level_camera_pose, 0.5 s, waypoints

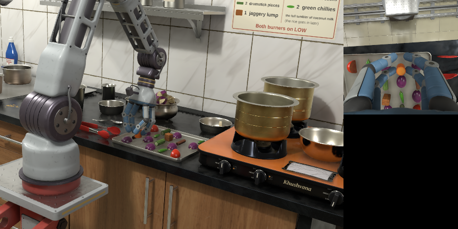R -93 446 1382, -16 96 -24, -83 0 56, 12, tips 18 -14 146, 18 14 146, -18 17 148, -18 -18 147. Camera 509, 2 27 96, 100 -6 0
R477612596484596476417500556012t500500500i500500500m500500500r500500500

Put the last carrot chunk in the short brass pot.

R477608596484596476417500556014t500499500i500502500m500494498r500506499
